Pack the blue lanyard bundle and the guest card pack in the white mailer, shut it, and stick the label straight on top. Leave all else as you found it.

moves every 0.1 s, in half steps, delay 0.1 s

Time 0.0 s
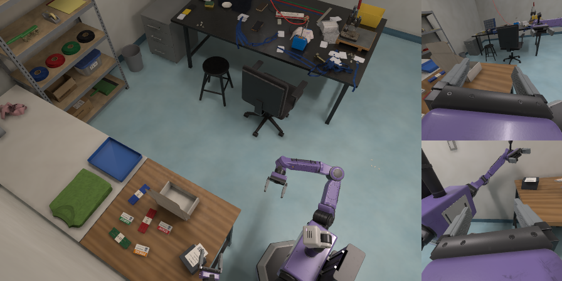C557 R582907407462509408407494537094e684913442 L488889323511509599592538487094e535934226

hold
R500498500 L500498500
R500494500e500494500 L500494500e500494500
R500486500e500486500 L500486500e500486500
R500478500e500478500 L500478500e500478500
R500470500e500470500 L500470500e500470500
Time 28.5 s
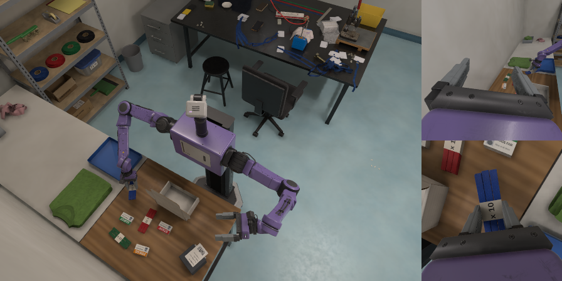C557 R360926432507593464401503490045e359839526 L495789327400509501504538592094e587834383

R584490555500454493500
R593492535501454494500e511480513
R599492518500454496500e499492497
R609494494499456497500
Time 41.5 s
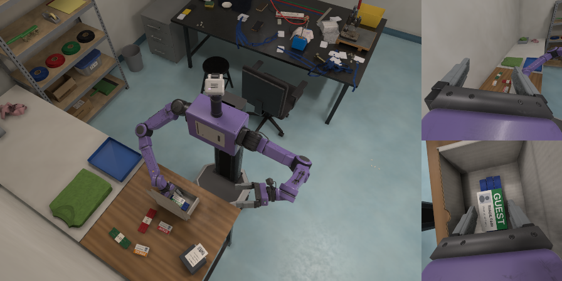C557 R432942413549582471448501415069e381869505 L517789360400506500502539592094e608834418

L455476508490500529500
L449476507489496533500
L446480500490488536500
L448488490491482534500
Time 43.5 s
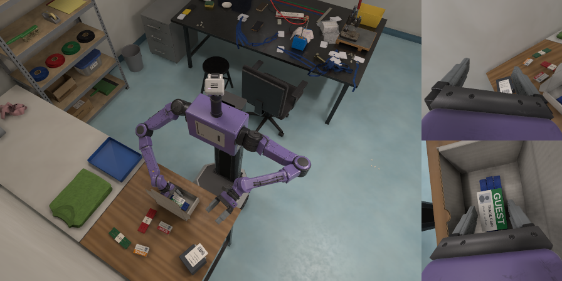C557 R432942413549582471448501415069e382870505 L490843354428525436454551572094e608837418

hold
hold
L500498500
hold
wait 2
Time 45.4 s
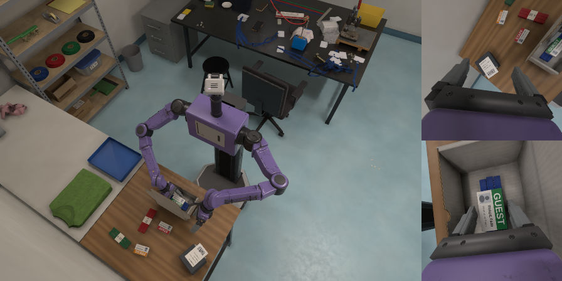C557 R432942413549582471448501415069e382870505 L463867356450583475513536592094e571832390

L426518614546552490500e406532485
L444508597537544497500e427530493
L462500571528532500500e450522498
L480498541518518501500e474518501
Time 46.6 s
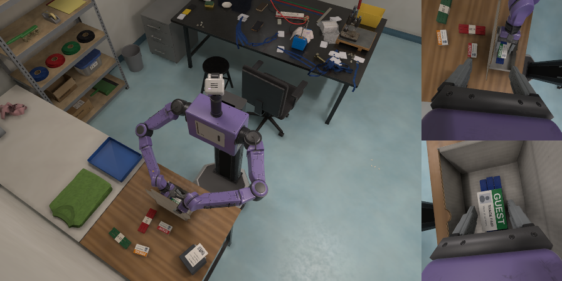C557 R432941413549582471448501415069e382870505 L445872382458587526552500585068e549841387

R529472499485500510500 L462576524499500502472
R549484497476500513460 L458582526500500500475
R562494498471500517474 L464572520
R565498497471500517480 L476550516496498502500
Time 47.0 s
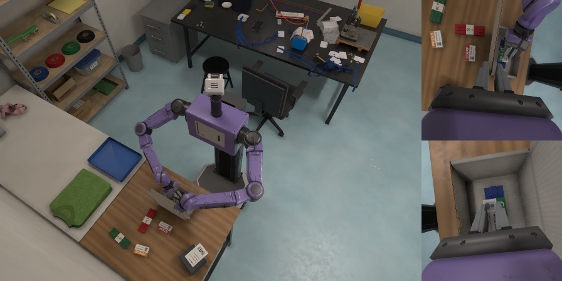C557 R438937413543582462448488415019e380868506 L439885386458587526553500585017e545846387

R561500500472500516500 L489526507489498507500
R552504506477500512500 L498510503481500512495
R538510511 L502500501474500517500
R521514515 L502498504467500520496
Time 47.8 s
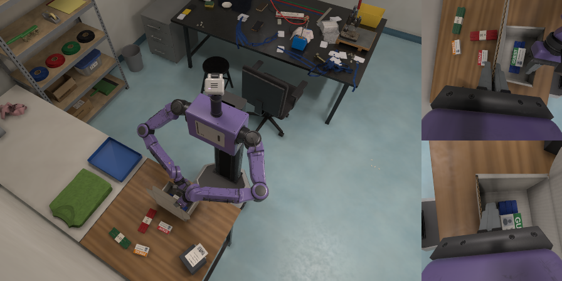C557 R450939414536578448450469419000e383873508 L437890389442581500549535580009e552850388

L505502508460500523500
L505502510460500523500
L505504510460500523500
L505504510460500523500
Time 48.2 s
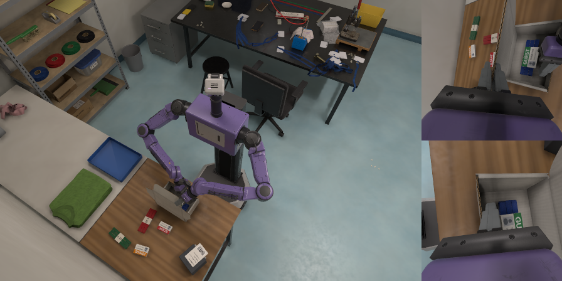C557 R450939414536578448450469419000e383873508 L438890390431570482542560569009e559854389

L505504510460500523500e526536516
L505506510460500523500
L504506509460500523500
L504506509460500523500
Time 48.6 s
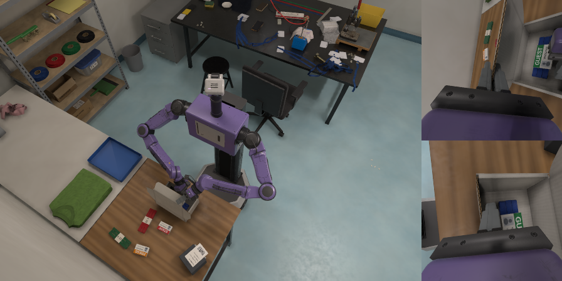C557 R450939414536578448450469419000e383874508 L439891392423555468533577554009e564859392

L504506509460500523500
L505508508459500525500
L506510509459500525500e519556535
L506510509460500523500e518556536
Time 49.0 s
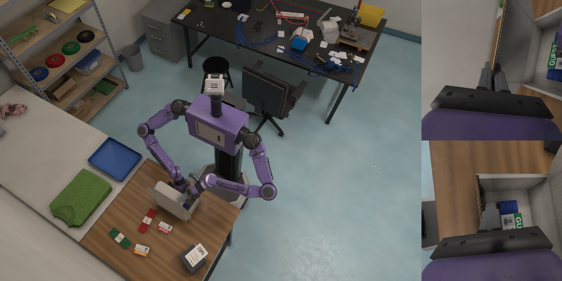C557 R450939414536578448450469419000e383874508 L440892394415531457518594530009e568866396

L505510508460500523500
L506510506460500523500
L504510505460498523500
L503510502460498523500
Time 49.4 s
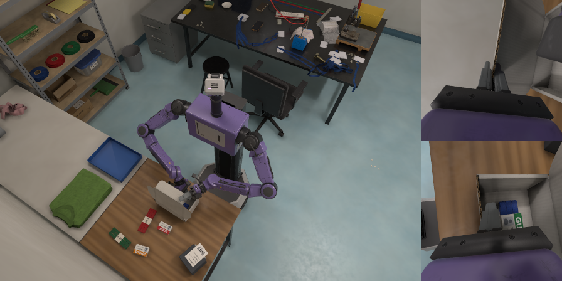C557 R450939414536578448450469419000e383874508 L441893396412507453504600506009e570876402

L502510501460498523500
L502510501460500523500
L502510501462500524500
L502510501462500524500
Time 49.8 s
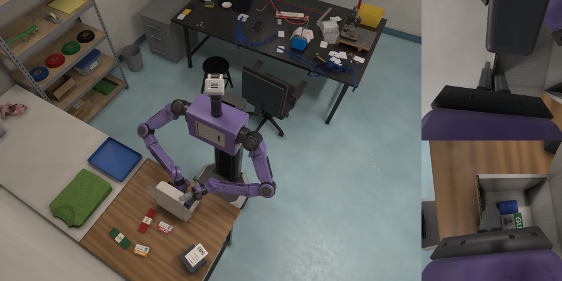C557 R450939414536578448450469419000e383874508 L442895397413482454489598482009e570882407

L501510498462498524500e473524514
L501510498460498523500e469524512
L501508498463498522500e466522510
L501508498467500520500e465516507
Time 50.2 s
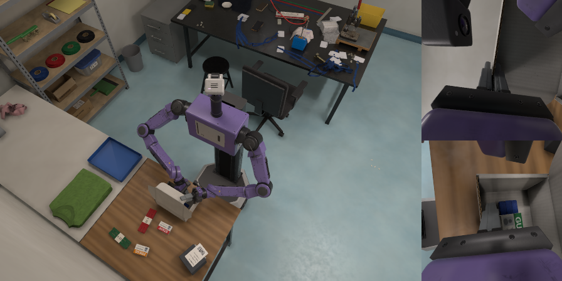C557 R450939414536578448450469419000e383873508 L442896397417459461475588459008e565886409

L499506497474500517500
L499504497482500510500
L499502497490498505500
hold
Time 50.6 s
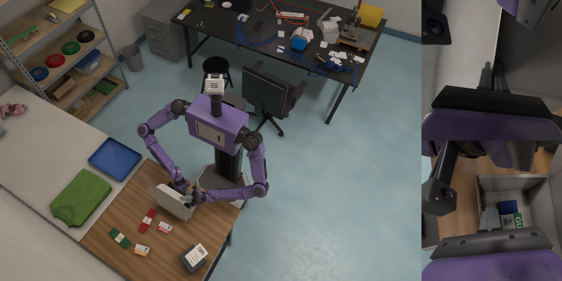C557 R450939414536578448450469419000e383873508 L442897397422446469467578447008e560888410

L501502498
hold
hold
hold
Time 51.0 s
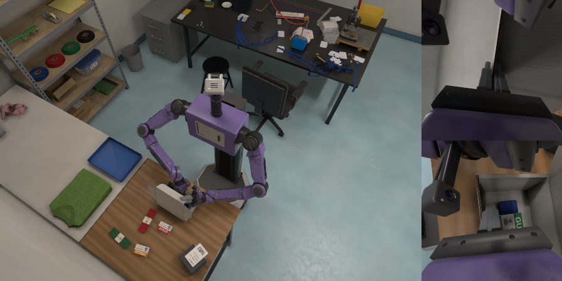C557 R450939414536578448450469419000e383873508 L442897397422446469467578446008e560889410

L501500498508500495500
R497498501 L501500498515500490506
R482484506e491492515 L501498498525500485500
R463466515e480478530 L501498498532500482506
R439448531 L501498498537500478500
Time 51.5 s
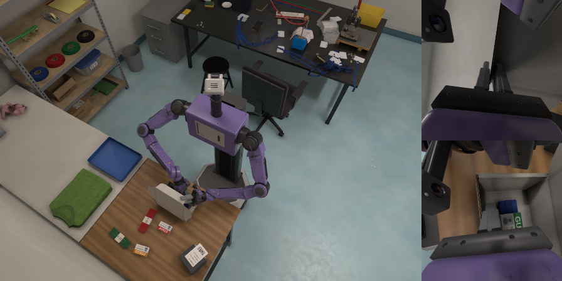C557 R449938415536578448450469419000e382873509 L442897397420452464472583453014e562887410

R421440546 L500498500540500477507
R406440548499504502500 L500498500538500476500
R394446541499508502510 L502498501538500476505e527484498
R382460517501512503509 L503494499538500476500
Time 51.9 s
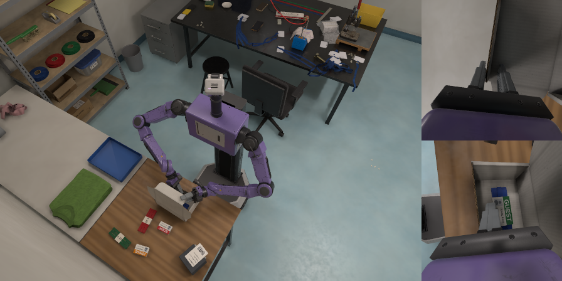C557 R436928422535578448450469419000e376863520 L442897397414474455485596475028e568885408

R372474500502514501512e490460548 L505492499540500477505
R370478499502514497500e495468544 L508488498540500477500
R373472512504510493500e497468547 L513484498540500477500
R381462531504504489500 L521478504540500477500
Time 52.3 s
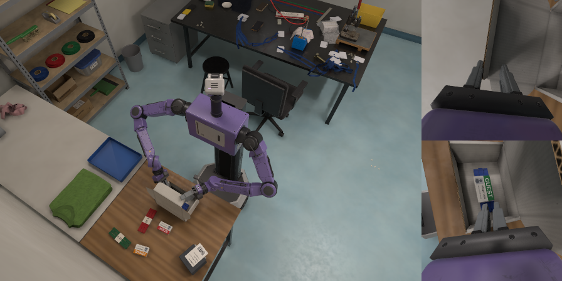C557 R414922424530578446443469424012e373855531 L443895397412499452499600499038e572880406

R388454542506498487508 L530474509540500477500
R394444541506496483500 L541476509538500476500
R402434523510492480510 L548486506539498474500
R434428486513486478500 L553514490537496473500
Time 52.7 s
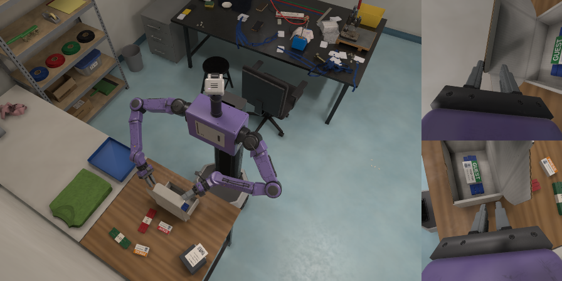C557 R392914431536577448441476423020e373848540 L448891398414523455514596523038e577870401

R469428451516482477500 L550546472537494473500
R501444437515484483500 L549572455537492473500e528468503
R514462446512488488500 L546580446538492472500e522474502
R514480469 L544574447536494471500
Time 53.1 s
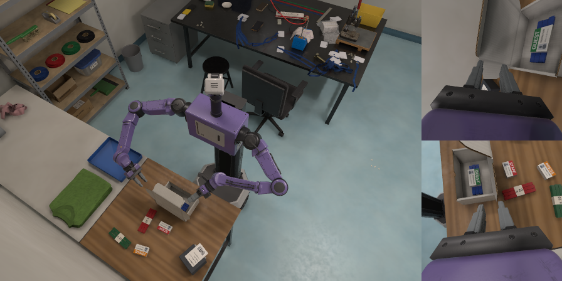C557 R383902427550575457445489417030e372848529 L456895395420544460527587543038e583860400

R507492488 L538562446535496472496
L529548445537496473500
L521536438539498474500
L513524436541500475500
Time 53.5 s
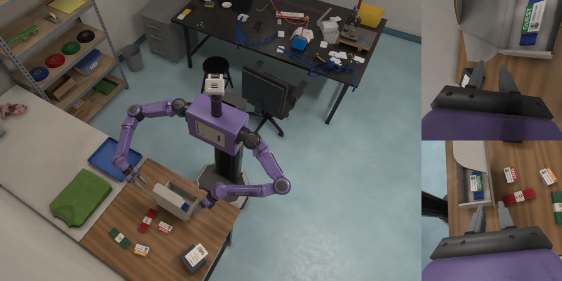C557 R385898421554575462448494415030e372848524 L464909383433568471540566564034e584856399

L508512437541500478500
L501498449541502483500e460490478
L493486465543504486500e456500480
L485472486544504494500e461498483
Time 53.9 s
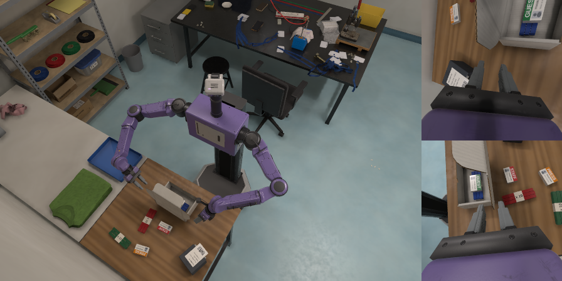C557 R385899421554575462448494415030e372848524 L466912372444582491547541578034e578852395

L480462502545504499496e466498487
L477454519544502505500
L475450529540502510500
L477456530532502510500
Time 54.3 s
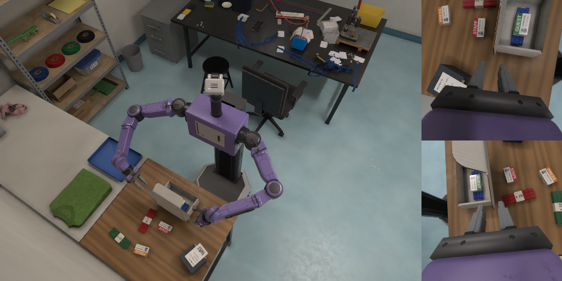C557 R385899421554575462448494415030e372848524 L463906371445582516550517585030e571852392

L483468525524502507500
L489482514
L496492507505500503500
hold
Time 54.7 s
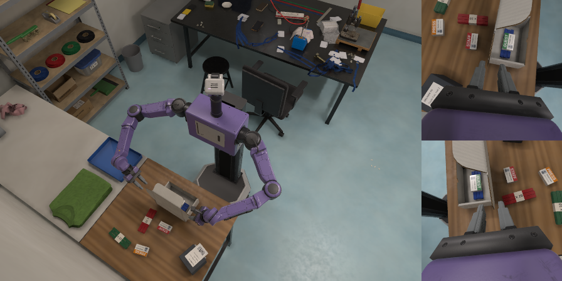C557 R385899421554575462448494415030e372848524 L460899375442576529550505586030e569852391

hold
hold
R509514494500504500500 L489514503
R518528485503506499497 L476528504501500498497
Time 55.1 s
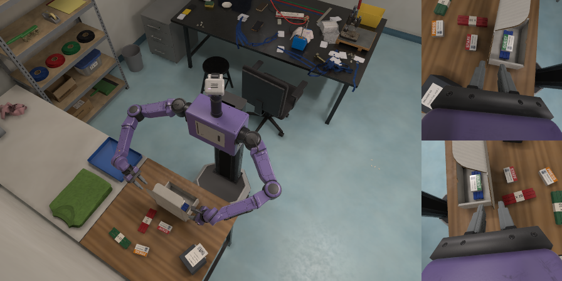C557 R385899421554575462448494415030e372848524 L459899376441575530550506586030e569852391

R530542478503510499500 L462542509501502498500
R532548475501510498497 L456548511501502498500
R530544478500508500500 L462544512
R522532483500506500497 L473532510
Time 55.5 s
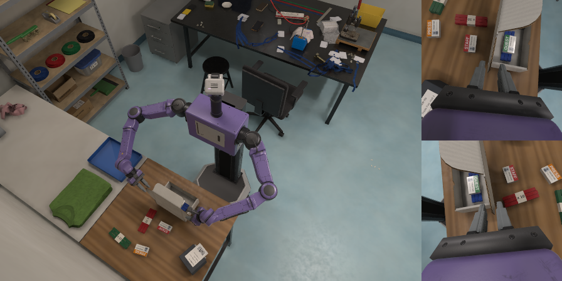C557 R389905418552576460443496418024e372850522 L454905377442575531551504586030e563855391

R513516489 L487518506500500500497
R507508497500502500497
L500502500500500500497
R502500501500500500497
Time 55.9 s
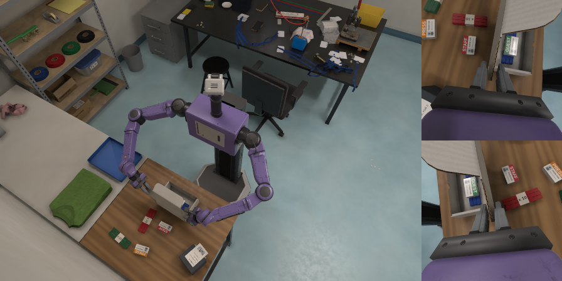C557 R392910415551576459441496419018e372852520 L450910378442575531552504586024e560857391

L500500500500500500497
R500498500500500500497
L502498501500500500497
R500500500500500500497
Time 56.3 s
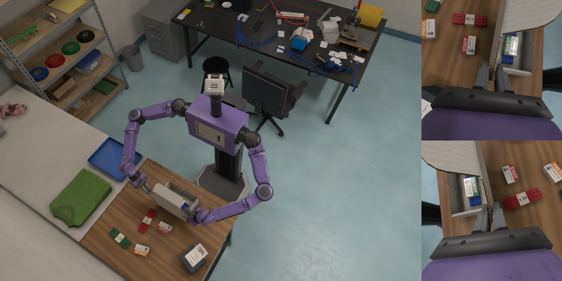C557 R392910415551576459441496419012e372852520 L450910378442575531552504586018e560857391

R500500500 L500500500500500500497
R500500500500500500497 L500500500
L500500500500500500497
hold
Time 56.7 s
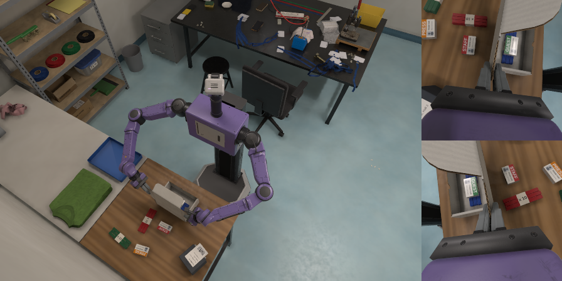C557 R392910415551576459441496419007e372852520 L450910378442575531552504586012e560857391

L500500500500500500497
hold
hold
L500500500500498500500
R501500503498508499500 L501500503499492502500
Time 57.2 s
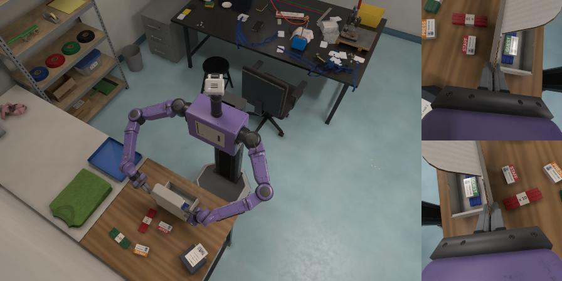C557 R392910415551576459441496419007e372852520 L450910378442575531552504586007e560857391

R502500504497516501500 L501500505499482502500
R505502508497528501500e501504538 L504500509498472503500
R506502509497536501500 L504502512498464503500
R510502511496540500500 L504502512498460503500
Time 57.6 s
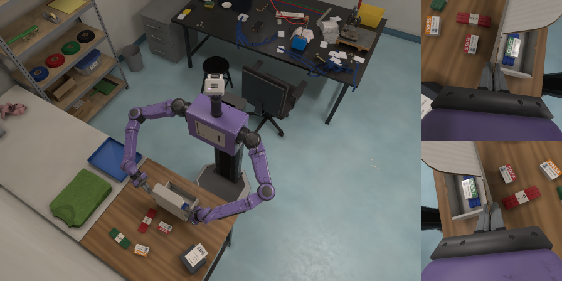C557 R393910416547575454434495425007e372852524 L450910379439575525543505590007e563857391

R511502509496542500500 L504502512500458504500e535504512
R511502509496544500500 L503502514501456503500e530506511
R510502506497544498500 L503502514501456503500e524508510
R510502506497542498500 L502502513500456504500e518508509
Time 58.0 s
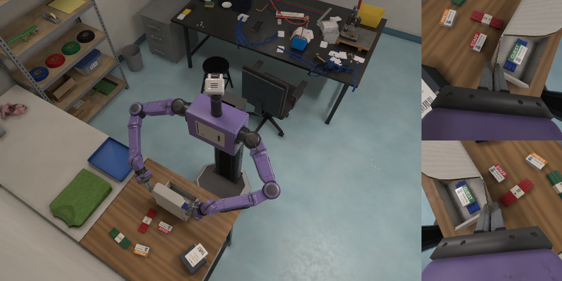C557 R394910418533574441417493445007e373851532 L451910381433574507518507598007e570858393

R512504507497542498500 L502502513500456504500e511514509
R513504506497542498500 L499504513500456504500
R513504506497544498500 L499504513500456504500
R514504504497544498500 L497504512501456505500
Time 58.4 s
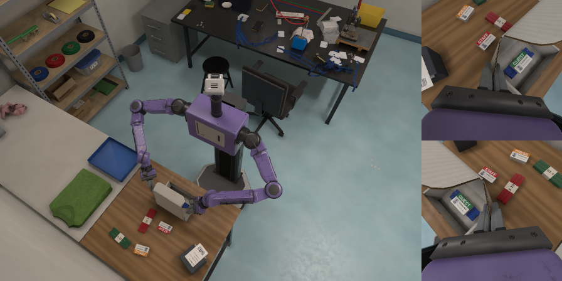C557 R396910419516571432405492469007e373850537 L452910384431571487490508599007e573860395

R512504503497544498500 L496504511501454505500
R512504500497542498500 L494502510501454505500
R512504500495542497500 L494502510501456505500
R513504498495542497500 L494502510501456505500
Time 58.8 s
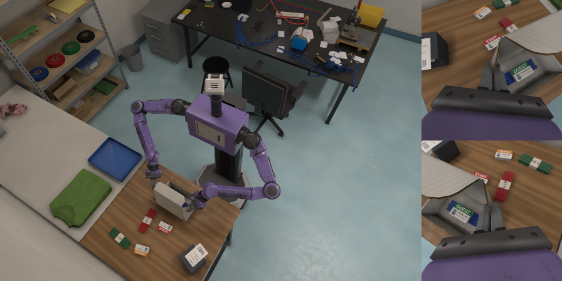C557 R399910420500569428400493493007e374853537 L452910386434569470466507594007e571865396

R513504498495544497500 L494502510501456505500e457534505
R511504497495544497500 L494504510501456505500e452534506
R511504497495544497500 L494504510501456505500
R511504497495542497500e512542456 L492504509501456505500
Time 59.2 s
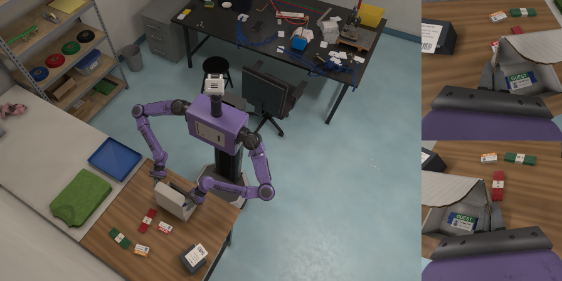C557 R401910420479566428403495524007e375858532 L451911388443566451438504578007e564871397

R511504497495542497500e514544454 L492504509501456505500
R509504496496542495500e517542449 L491504506501456505500
R509504496496542495500 L493504508501456505500
R510506499490538497500 L495506509499460509500
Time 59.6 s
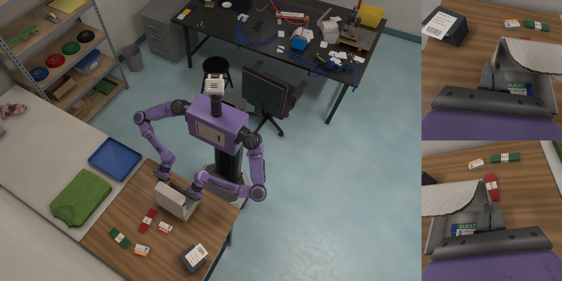C557 R403911419464564432411498546007e377866525 L449911390454564439421501561007e553875398

R512510503485532502500 L497508512493466512500
R512516512478520510500 L504514516483478516500
R513520517472510516500 L509518520472490518500
R513524522467504520500 L513522522469498521500
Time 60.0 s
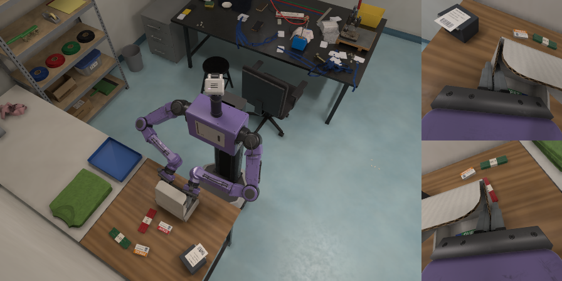C557 R405912420447557437425504566007e380871518 L449912392466557425408496539007e544877399

R513524522468500518500 L514522520469500521500e507526519
R510520515475500515500 L510518515475500515500
R507516511482500510500 L507514511481500512500
hold
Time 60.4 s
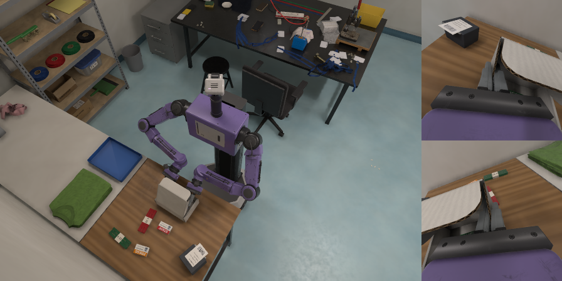C557 R408915423441536428424508565007e382876521 L451916396461537416408492539007e545881402

L501504503496500502500
L500500500
hold
hold
L500500500500500500517
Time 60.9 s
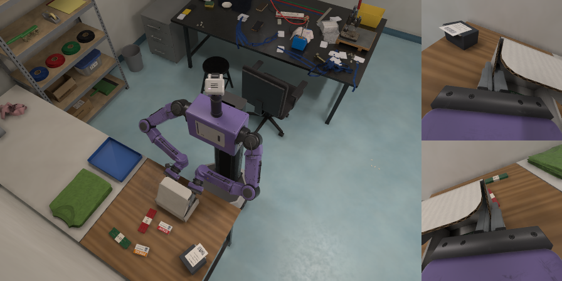C557 R408916424440531426424509565007e383877521 L451917397459532414409491540007e545882403

hold
hold
hold
L504496512
L514488532
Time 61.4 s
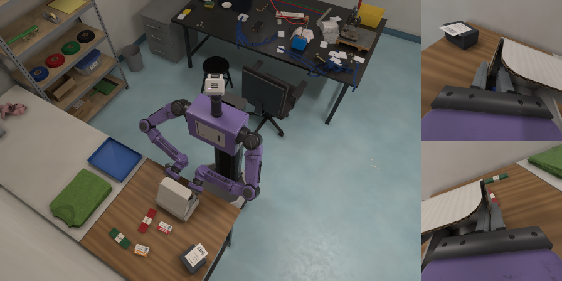C557 R408916424440531426424509565007e383877521 L451917396459532414409491540024e545882403

L526480558500500500506
R499502502500500500500 L538472584498504499500e503516514
L534478586496512495500
L521492569491524488500
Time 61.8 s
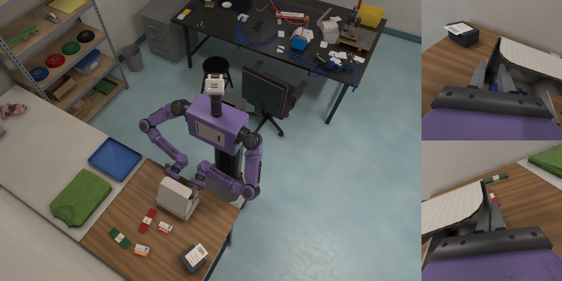C557 R408916424440531426424509565007e383877521 L456913405459532415409492541030e545883404

L506508544489532484507
L500516531487536483500
L499520525487538483500
L498520527485538482500
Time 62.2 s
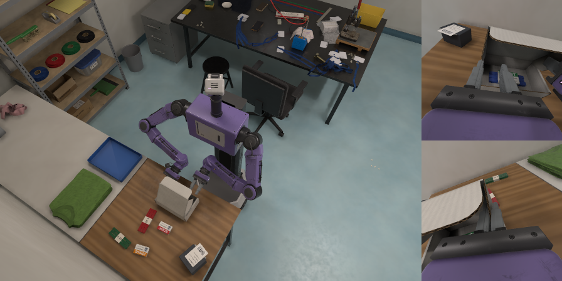C557 R408916424440531426424509565007e383877521 L458913416447530421418502556037e548882403

L496516526486538480506
L493506526488538481500
L489490526489538479503
L484476526490536478500
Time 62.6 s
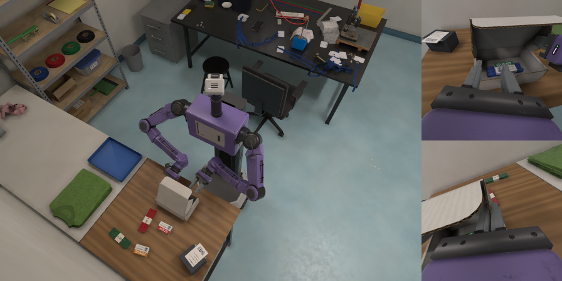C557 R408916424440531426424509565007e383877521 L458916421433531433435517574043e552878400

L477458523491536476504
L472440523494534475500e496448472
L466424521495534474503e490440470
L463412519496534472500e481430470
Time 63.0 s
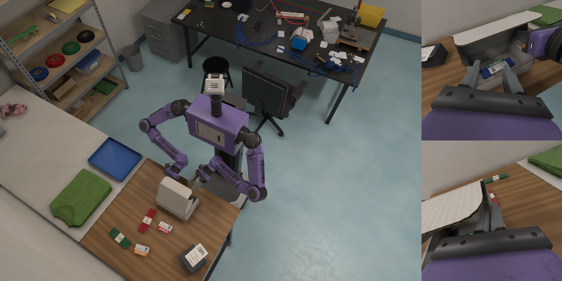C557 R408916424440531426424509565007e383877521 L454909425424538448457530585050e552869395

L460408516494534471504e474422470
L459414510494532471500e474422473
L458428503494532471504e479430480
L459442494493532470500
